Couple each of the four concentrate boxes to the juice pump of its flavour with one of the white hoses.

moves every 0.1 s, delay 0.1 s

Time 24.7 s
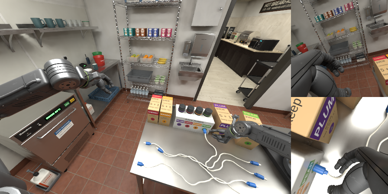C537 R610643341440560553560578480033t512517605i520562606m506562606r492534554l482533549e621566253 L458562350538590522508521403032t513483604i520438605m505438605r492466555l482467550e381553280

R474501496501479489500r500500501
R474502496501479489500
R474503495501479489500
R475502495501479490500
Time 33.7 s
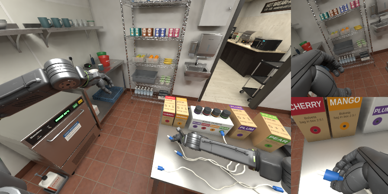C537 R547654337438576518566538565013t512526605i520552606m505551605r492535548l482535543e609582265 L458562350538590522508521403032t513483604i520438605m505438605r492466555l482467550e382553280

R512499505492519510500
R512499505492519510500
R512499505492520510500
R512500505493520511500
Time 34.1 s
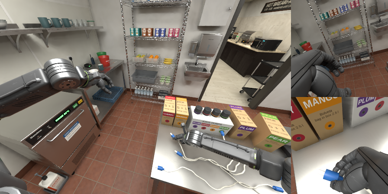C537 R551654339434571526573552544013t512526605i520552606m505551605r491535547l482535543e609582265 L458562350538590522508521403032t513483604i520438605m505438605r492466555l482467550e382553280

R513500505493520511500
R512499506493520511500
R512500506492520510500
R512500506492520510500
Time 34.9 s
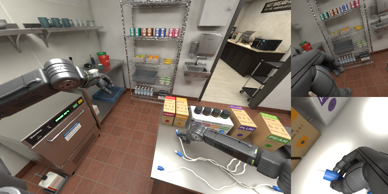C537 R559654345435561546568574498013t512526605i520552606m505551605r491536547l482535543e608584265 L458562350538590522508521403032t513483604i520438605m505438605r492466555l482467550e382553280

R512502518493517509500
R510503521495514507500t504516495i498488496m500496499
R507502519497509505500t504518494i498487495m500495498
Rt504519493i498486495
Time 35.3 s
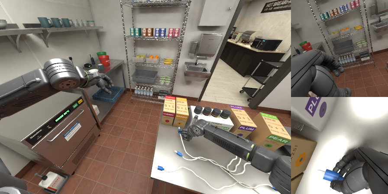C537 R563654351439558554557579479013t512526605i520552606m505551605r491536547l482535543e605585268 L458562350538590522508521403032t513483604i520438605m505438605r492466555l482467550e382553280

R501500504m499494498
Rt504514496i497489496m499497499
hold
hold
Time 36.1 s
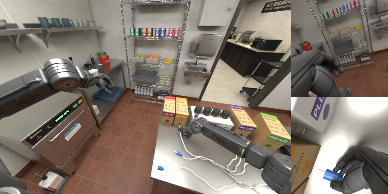C537 R564655355440558556554580475013t512526605i520553606m505551605r491536547l482535543e602585270 L458562350538590522508521403032t513483604i520438605m505438605r492466555l482467550e382553280

R503499511
R503499508
R502499507
R502499506
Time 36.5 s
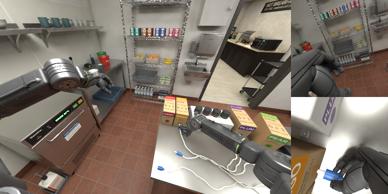C537 R566655359442558557553580472013t512526605i520553606m505551605r491536547l482535543e599586273 L458562350538590522508521403032t513483604i520438605m505438605r492466555l482467550e382553279

R502499505
R501499503
hold
hold
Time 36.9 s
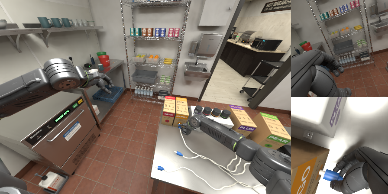C537 R566655361442558557553580472013t512526605i520553606m505551605r491536547l482535543e597586274 L458562350538590522508521403032t513483604i520438605m505438605r492466555l482467550e382553280

Rt502514496
hold
hold
R502499502
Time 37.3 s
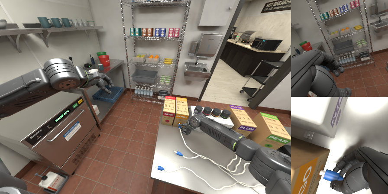C537 R566655362442558557553580472013t511526605i520553606m505551605r491536547l482535543e597586274 L458562350538590522508521403032t513483604i520438605m505438605r492466555l482467550e382553280

R503499506t504520493i498485495m500494498
R503499510t505525489i498483493m500492496
R503499512i498482493m500491496
R504499513t505527489i497481493m500490496
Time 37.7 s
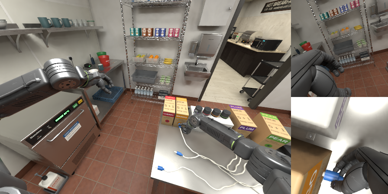C537 R567655364442558556553580472012t511527605i520552606m505551605r491536547l482535543e595586276 L458562350538590522508521403032t513483604i520438605m505438605r492466555l482467550e382553280

R505498514t507530486i496480491m500489495
R504499513t508533483i494478490m500487494
Rt507533483i494482492m500485492
R502499505t507531486i492485494m500487494
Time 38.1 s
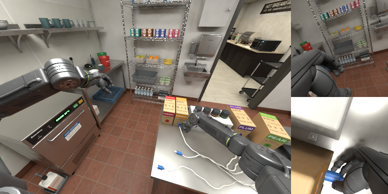C537 R568655367442559556553580471011t509527604i525550605m504551605r491536547l482535543e592587280 L458562351538590523509521403032t513483604i520438605m505438605r492466555l482467550e382553282

R501499499t507529487
R501499497t507528488m500488494
R500500495t507526489i497484494m500488495e508497496
Rm501489495
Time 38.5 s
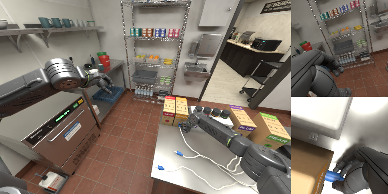C537 R567655366442559556553580471012t509527604i519551606m504551605r491536547l482535543e593586278 L458562351538590522508521403032t513483604i520438605m505438605r492466555l482467550e382553280

Rt506526489
Ri498485494m501490495
Rt503522492i498487496m500492497
R501499498t502518494i498489496m499494497
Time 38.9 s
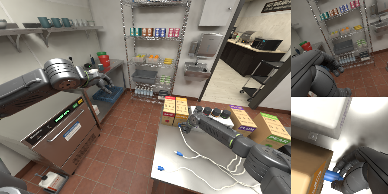C537 R567655365442559557553580472012t511527604i521551606m505551605r491536547l482535543e595585277 L458562350538590522508521403032t513483604i520438605m505438605r492466555l482467550e382553280

Rt502520493m499493497
Rt501510497i498494498m500497498
R501499499t500501500i500501500m501500500
Rt500499500m501501500
Rt500499500i500502500m501502500
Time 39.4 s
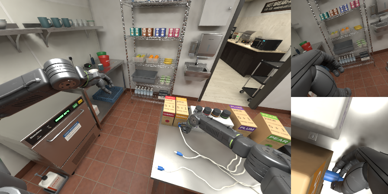C537 R567655365442559557553580472014t510525605i522552606m505551605r491536547l482535543e595585276 L458562350538590522508521403032t513483604i520438605m505438605r492466555l482467550e382553279

R502498499t500499500i500502500m500502500
R502498498t500498500i500503500m500503500
R502498497t501493499i500508499m500509500r500500501l500500502
R503497496t502492499i499508499m500511500r500497503l500499503
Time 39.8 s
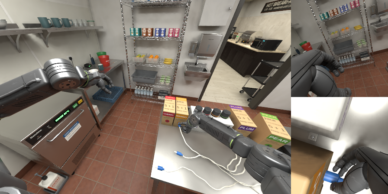C537 R567655365442558557553580472019t510523605i522555606m505554605r491536547l482535543e595585276 L458562350538590522508521403032t513483604i520438605m505438605r492466555l482467550e382553279

R505494494t502494499m500507500r500498505l500498505
R508490489t502498500m500502500r500499503
R510481483r500500502l500500503
R511470477500499500500i499500500r500500502l501500501
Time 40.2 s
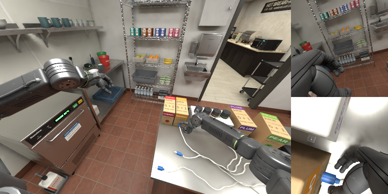C537 R569653362442559557553580472034t512516604i521562605m506563605r491534552l481533548e597584275 L458562350538590522508521403032t513483604i520438605m505438605r492466555l482467550e382553279

R509466474502495497500r500499502l501500501
R505472472504489493500r500500502l501500501
R501483472505484490500r500500502l500500501
R500492475506481489500l500500501e517489485
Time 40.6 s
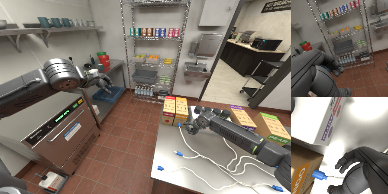C537 R571643354441560554559578478033t513517604i520562605m506562605r491533554l482533549e607580268 L458562350538590522508521403032t513483604i520438605m505438605r492466555l482467550e381553280

R499499477506480488500
R499502479507480488500
R498503479507480488500
R498503480507480488500
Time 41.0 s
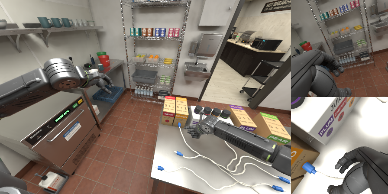C537 R571643346439565545572569499033t513517604i520562605m506562605r491533555l482533550e613576262 L458562350538590522508521403032t513483604i520438605m505438605r492466555l482467550e382553280

R498504479506481487500
R498504480507481487500
R498504480507481487500
R498504480507480488500
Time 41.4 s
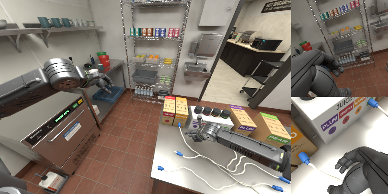C537 R570644339440571536580557522033t513517604i520562605m506562605r491533555l482533550e616576258 L458562350538590522508521403032t513483604i520438605m505438605r492466555l482467550e382553280

R498504480506480488500
R498504479506481488500
R497504479507481487500e506496490
R497504479507481487500
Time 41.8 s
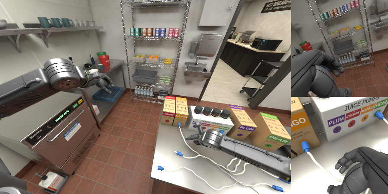C537 R570646333443577528579542544033t513517604i520562605m506562605r491533555l482533550e618576254 L458562350538590522508521403032t513483604i520438605m505438605r492466555l482467550e382553280

R497503480507480488500
R497504480506480488500
R498504480506481488500
R497504479507481487500
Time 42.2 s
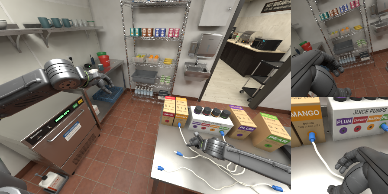C537 R569648326449583522571526565033t513517604i520562605m506562605r491533555l482533550e621575250 L458562350538590522508521403032t513483604i520438605m505438605r492466555l482467550e382553280

R497504479507481487500
R497504479507480488500
R498504479507480488500
R497504479507481488500
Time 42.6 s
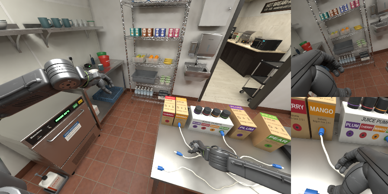C537 R568650319458589518557510581033t513517604i520562605m506562605r491533555l482533550e622576245 L458562350538590522508521403032t513483604i520438605m505438605r492466555l482467550e382553280

R497503483505484490500
R498502489503490494500
hold
hold
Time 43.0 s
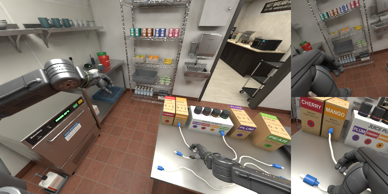C537 R568651314464592517543500590033t513517604i520562605m506562605r491533555l482533550e624576241 L458562350538590522508521403032t513483604i520438605m505438605r492466555l482467550e382553280

hold
R494508502e496504510
R487516505
R481524507
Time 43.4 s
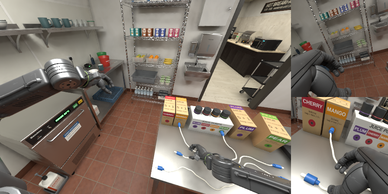C537 R567652315465592517543500590033t513517604i520562605m506562605r491533555l482533550e623576242 L458562350538590522508521403032t513483604i520438605m505438605r492466555l482467550e382553280

R479527508
R481526507500499500500
R485523505
R489519503
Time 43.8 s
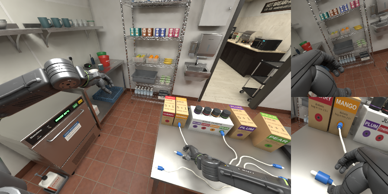C537 R560661317464592516542500591033t513517604i520562605m506562605r491533555l482533550e619582248 L458562350538590522508521403032t513483604i520438605m505438605r492466555l482467550e382553280

R492515502
R495510501
hold
hold
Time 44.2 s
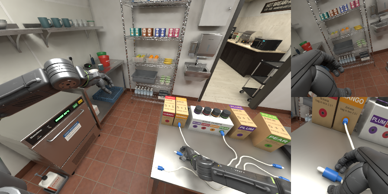C537 R558666318464592516542500591033t513517604i520562605m506562605r491533555l482533550e615587251 L458562350538590522508521403032t513483604i520438605m505438605r492466555l482467550e382553280

hold
Rt500503500i500498500m500498501
Rt500508500i500492500m500493501
Rt500512500i500489500m500489500
R499501499t500511500i500488500m500488500
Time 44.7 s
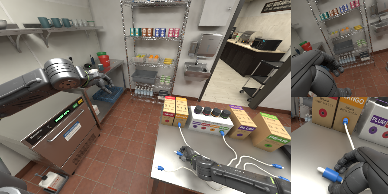C537 R558666319465592516542500591025t513521604i520558605m506559605r491533555l482533550e615587251 L458562350538590522508521403032t513483604i520438605m505438605r492466555l482467550e382553280

R499501499500500500500t500504499i500498499m499498499
Rt501509497i499496498m499499499r500501498l500500498
Rt502516494i498493497m499498498r500500497l501500498
Rt502512496i499493498m500498499
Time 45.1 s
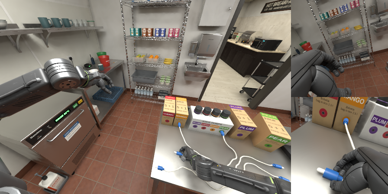C537 R557666319465592516542500591014t512527604i520554605m505552604r491534554l482533549e615587251 L458562350538590522508521403032t513483604i520438605m505438605r492466555l482467550e382553280

R501498499500501500500t502512496i499491498m500497499r500500498l501501498e500497503
R501490499499503502500t502512496i499490497m500496499r500500498e503492502
R502480500498505504500m500495499r500500498l500500498
R505473501497510506500t501509497i498491497m500497499r500500498l500500498
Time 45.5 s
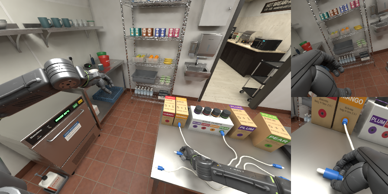C537 R557664318464592517544501590013t512528604i520554605m505552604r492534551l482534547e615586251 L458562350538590522508521403032t513483604i520438605m505438605r492466555l482467550e382553280

R508471503495514509500r500500498
R512476505494516511500r500500498l500500498
R514483507494517512500t502510497i499492498r500501498l500501498
R516490508494518512500
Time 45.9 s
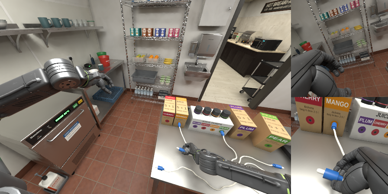C537 R560656320457589518557511581013t512527604i520554605m505552604r492534549l482534544e618582250 L458562350538590522508521403032t513483604i520438605m505438605r492466555l482467550e382553280

R517494509494518512500e502494500
R518497509494518512500e502493501
R518498509494519512500r500501499
R518499509493519512500
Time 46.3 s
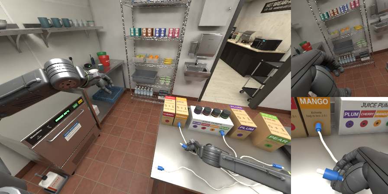C537 R565654323449583521570526566013t512527604i520554605m505552604r492535548l482535543e619580249 L458562350538590522508521403032t513483604i520438605m505438605r492466555l482467550e382553280

R518499509493519512500
R518499509494518512500
R518500509494518512500
R518500509494518512500
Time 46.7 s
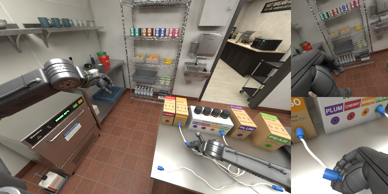C537 R571654327443577527578541547013t512527604i520554605m505552604r492535547l482535543e620579249 L458562350538590522508521403032t513483604i520438605m505438605r492466555l482467550e382553280

R517500509494518512500
R517499509494518512500
R517500509494518512500t503511497i498491497r500501500
R517500509493518512500t503510497
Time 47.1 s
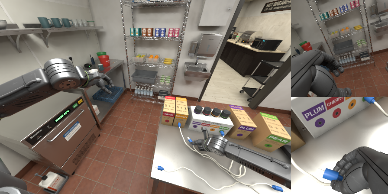C537 R577654331438571534579556527013t512527604i520554605m505552604r492535547l482535543e620579249 L458562350538590522508521403032t513483604i520438605m505438605r492466555l482467550e382553280

R517500508493518512500t503511497
R517499508493519512500t503513496i499490497m500497499e498498506
R518499509494519512500t503514495i499489496m500496499
R518500510494518512500t502515495
